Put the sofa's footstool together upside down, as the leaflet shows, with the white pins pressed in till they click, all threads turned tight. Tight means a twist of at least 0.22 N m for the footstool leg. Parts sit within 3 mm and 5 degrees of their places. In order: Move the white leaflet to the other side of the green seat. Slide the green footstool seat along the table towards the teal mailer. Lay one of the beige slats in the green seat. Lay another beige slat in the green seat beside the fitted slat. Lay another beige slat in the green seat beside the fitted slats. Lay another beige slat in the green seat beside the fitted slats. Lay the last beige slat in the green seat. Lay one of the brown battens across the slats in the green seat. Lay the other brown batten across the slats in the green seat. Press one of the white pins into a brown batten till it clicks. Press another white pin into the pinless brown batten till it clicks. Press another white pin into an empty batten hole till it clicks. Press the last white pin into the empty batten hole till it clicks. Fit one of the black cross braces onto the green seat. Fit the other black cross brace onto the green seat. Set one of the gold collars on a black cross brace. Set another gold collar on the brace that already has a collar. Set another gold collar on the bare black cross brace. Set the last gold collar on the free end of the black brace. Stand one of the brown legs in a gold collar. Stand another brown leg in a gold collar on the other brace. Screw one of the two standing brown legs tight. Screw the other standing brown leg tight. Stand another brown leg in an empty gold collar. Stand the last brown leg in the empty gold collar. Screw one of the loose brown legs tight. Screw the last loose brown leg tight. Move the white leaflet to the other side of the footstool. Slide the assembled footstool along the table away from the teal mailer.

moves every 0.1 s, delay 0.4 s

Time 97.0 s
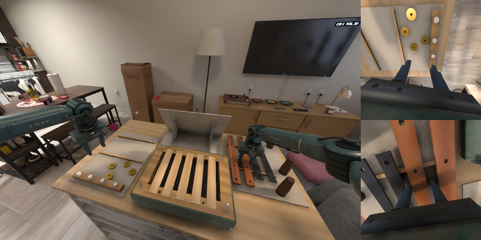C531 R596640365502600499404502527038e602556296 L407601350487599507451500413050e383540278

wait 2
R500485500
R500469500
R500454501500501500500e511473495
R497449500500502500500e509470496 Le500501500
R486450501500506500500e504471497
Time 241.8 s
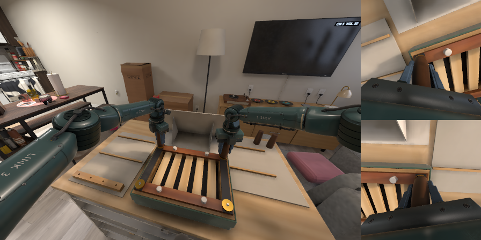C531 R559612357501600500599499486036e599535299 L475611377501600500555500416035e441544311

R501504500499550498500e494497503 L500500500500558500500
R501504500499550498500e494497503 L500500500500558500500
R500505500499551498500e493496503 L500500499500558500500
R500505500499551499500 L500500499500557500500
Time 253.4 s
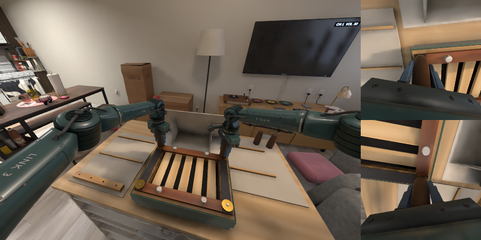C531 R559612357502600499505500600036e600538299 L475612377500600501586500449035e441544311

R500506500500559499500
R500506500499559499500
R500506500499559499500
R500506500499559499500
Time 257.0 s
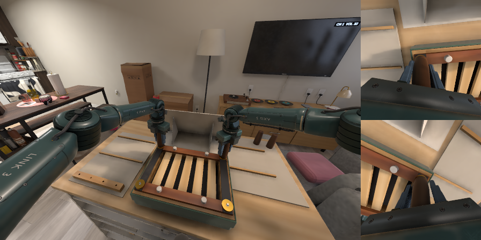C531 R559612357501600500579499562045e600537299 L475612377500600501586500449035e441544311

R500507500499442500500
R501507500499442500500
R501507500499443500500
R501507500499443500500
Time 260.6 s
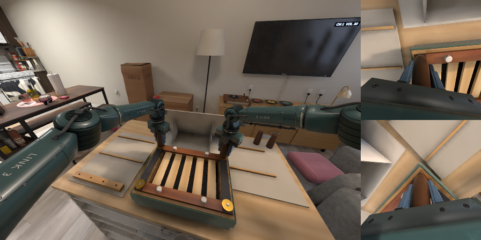C531 R559612357501600500561499421036e599533299 L475611377500600501586500448035e441544311

R500508500499555499500e493496503
R500508500499536499500
hold
hold
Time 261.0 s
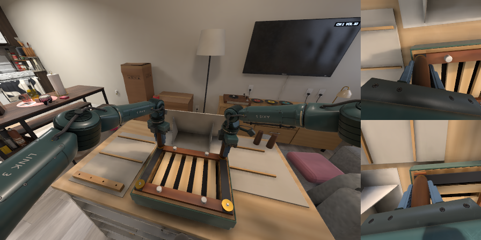C531 R559612357501600500482500402036e598531299 L475611377500600501586500448035e441544311

hold
R500508500499478499510
R500508500498455499509
R500508499498444500500
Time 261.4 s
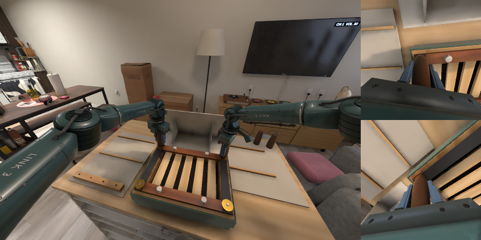C531 R559612357501600500436501423036e597529300 L475612377500600501586500448035e441544311

R500508500499442500500
R500508500499442500500
R501508500499443500500e499506502
R501508499498443499500
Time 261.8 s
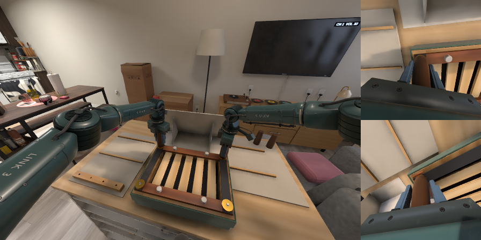C531 R559612357502600500472500404045e597531300 L475612377500600501586500448035e441544311

R501508499499442499500
R500508500498442500500
R500508500498442500500
R500508500499443500500
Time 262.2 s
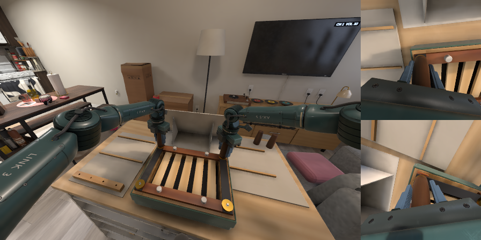C531 R559612357501600500543500410045e598533299 L475612377500600501586500448035e441544311

R501508500499443500500
R501508500498442500500e498506502
R501508500498442499500e498505501
R501508500499443499500e499506501
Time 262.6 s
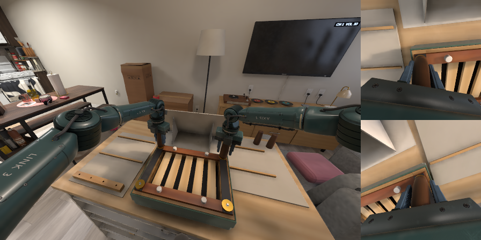C531 R559612357501600500596499472045e599535299 L475612377500600501586500448035e441544311

R500508500499443500500e499505501
R500508500498442500500
R500508500498442500500
R501508500499443500500
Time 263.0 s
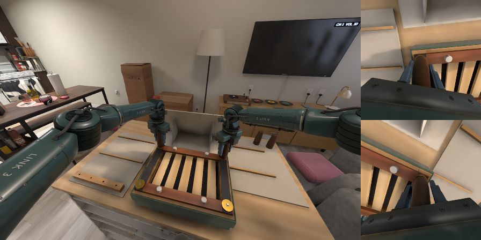C531 R559612357502600500585499552045e600536299 L475612377500600501586500448035e441544311

R501508500499443499500
R501508500499442499500
R500508500498442500500
R500508499498442500500e497503502
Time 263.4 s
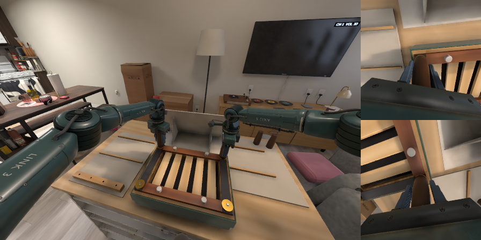C531 R559612357501600500508500600045e601538299 L475612377500600501586500448035e441544311

R500508500499443500500
R501508500499443499500
R501508500499442499500
R500508499498442500500
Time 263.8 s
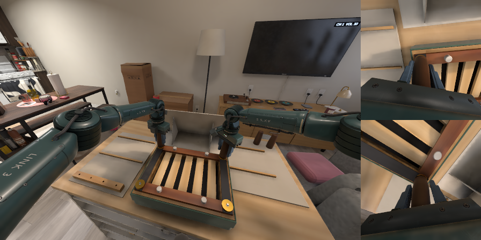C531 R559612357501600500440501580045e601540299 L475612377500600501586500448035e441544311

R500508499498450500460
R501508500499489500460
R501509500499531499460e497501502
R501509500499553499500e496497502
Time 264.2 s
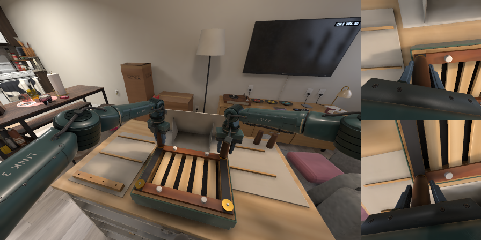C531 R559612357502600500400502498045e601540299 L475611377500600501586500448035e441543311

R501509500499558499500e497500502
R501509500499559499500e497501502
R501509500499559499500
R500509500499559499500
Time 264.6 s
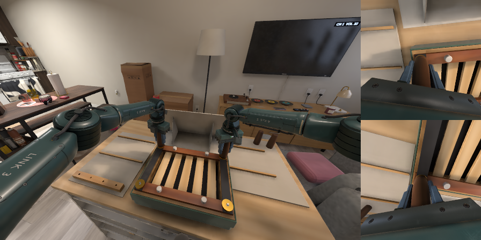C531 R559612357501600500401501489036e601541299 L475612377500600501586500448035e441544311

R500509500499559499500 L500500499499501501500
R500509500499559499500
R500509500499559499500
R500509500499559499500e496499502
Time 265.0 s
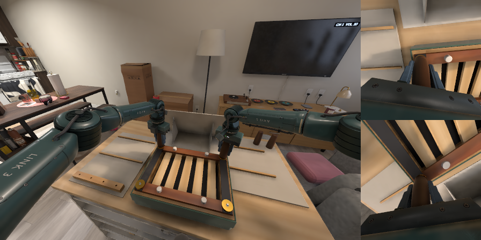C531 R559612358501600500424501565036e601539299 L475612377500600501586500448035e441544311

R500509500499559499500e496499502
R500509500499559499500e496498502
R500509500499559499500
R500509500499559499500
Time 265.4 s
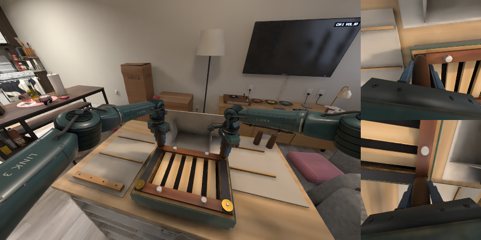C531 R559612357501600500508500600036e600538299 L475612377500600501586500448035e441544311

R500509500499559499500
R500509500499559499500
R500509500499559499500
R500509500499559499500e495496502
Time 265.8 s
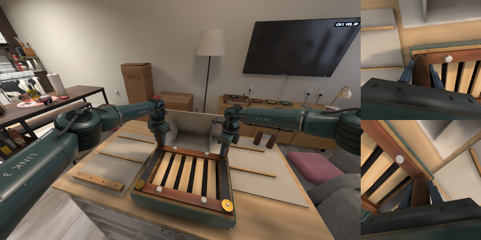C531 R559612357501600500573499569036e600537299 L475612377500600501586500448035e441544311

R500509500499559499500e495496502
R500509500499559499500
R501509500499559499500
R501509500499559499500
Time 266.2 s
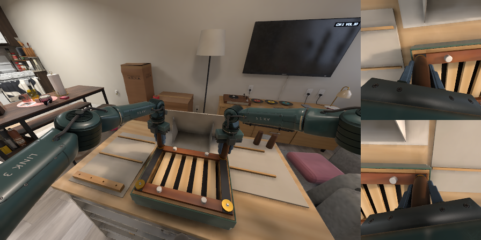C531 R559612357501600500598499482036e599535299 L475612377500600501586500448035e441544311

R501509500499559499500
R501509500499559499500
R501509500499559499500
R501509500499559499500e493495503
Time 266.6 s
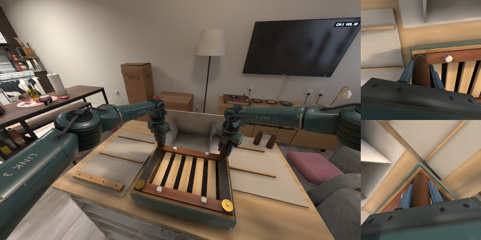C531 R559612357501600500552499415036e599533299 L475612377500600501585500448035e442544311

R501509500499556499500
R501509499499536499500
R501509499499515499500
hold
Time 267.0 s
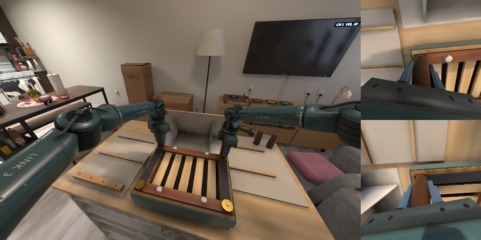C531 R559613357501600500482500402036e598532299 L475612377500600501585500448035e442544311

hold
R500509499499478499510
R501509499499454499509
R501509499499443499500
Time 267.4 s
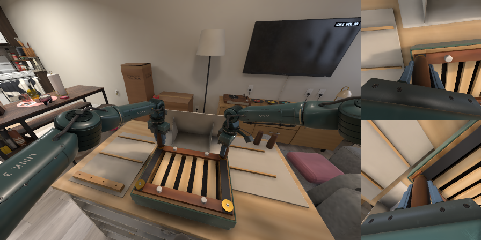C531 R559612357501600500436501424036e597530300 L475612377500600501585500448035e441544311

R500509499498443500500
R500509499498443500500
R501509500499442500500
R501509500499442500500
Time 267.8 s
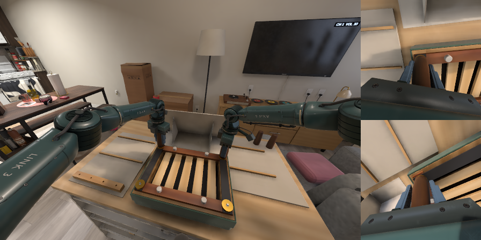C531 R559613357501600500462501408046e597531300 L475612377500600501585500448035e441544311

R501509500499442500500e499505501
R501509499499442500500
R501509499499443499500
R501509499498443499500
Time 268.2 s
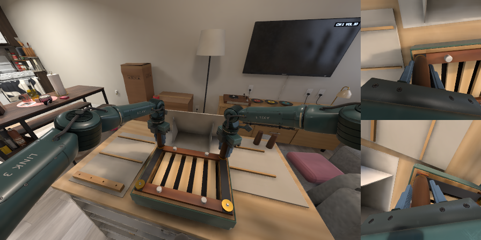C531 R559613357501600500552499415045e599534299 L475612377500600501585500448035e442544311

R500509499498442500500
R500509500498442500500
R501509500499442500500
R501509500499442500500
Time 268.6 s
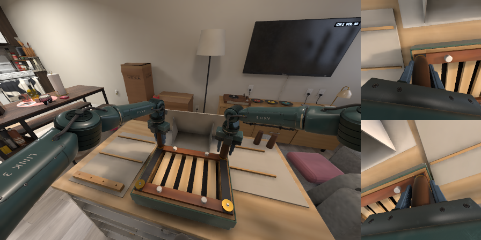C531 R559612357501600500596499471045e599535299 L475612377500600501585500448035e441544311

R501509499498443499500e497504502
R501509500498443499500
R500509500499442500500
R500509500499442500500
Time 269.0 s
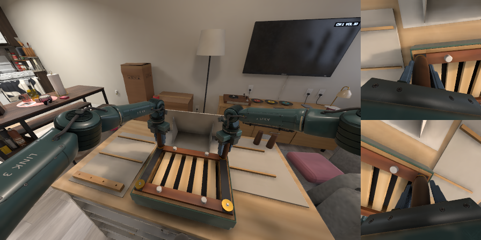C531 R559612358501600500585499552045e600537299 L475612377500600501585500448035e441544311

R501509499498442499500
R501509499498442499500
R500509500498443500500e498504501
R500509500499443500500e498504502
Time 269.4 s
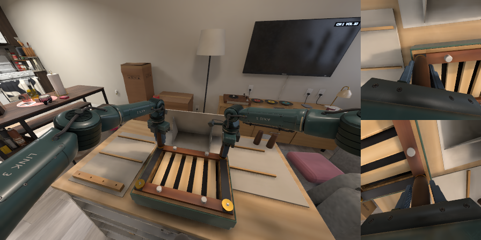C531 R559612357501600500508499600045e601538299 L475611377500600501585500448035e441543311

R501509500499442500500e498505502
R501509499498442499500e498505501
R501509499498442499500e498505501
R500509500499442500500
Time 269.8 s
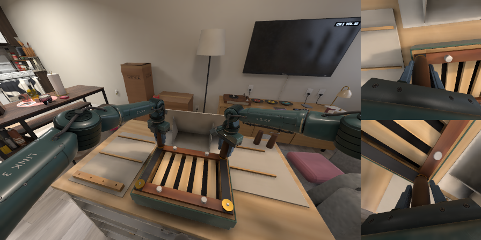C531 R559612357501600500440501580045e601539299 L475611377500600501585500448035e441544311

R500510500499450500460
R501510500499489499460
R501510499498531499460
R501510499499553499500
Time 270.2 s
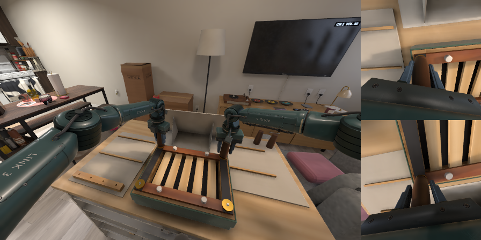C531 R559612357502600500400502508045e601540299 L475611377500600501585500448035e441543311

R501510499499558499500
R501510499499559499500e496500503
R500510499499560499500e496497502
R500510499499559499500
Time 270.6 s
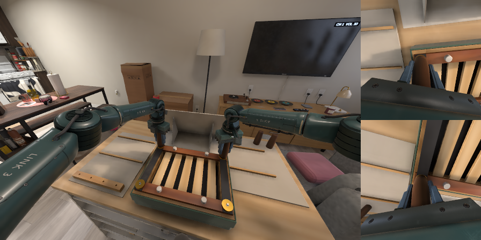C531 R559612358501600500400501498036e601541299 L475612377500600501585500448035e442544311

R500510499499559499500
R500510499499559500500
R500510500499559500500
R500510500499559499500
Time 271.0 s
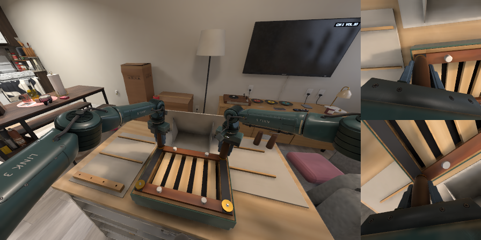C531 R559613357502600500424501565036e601540299 L475612377500600501585500448035e442544311

R500510500499559500500e496498502
R500510500499559500500
R500510500499559499500
R500510500500559499500
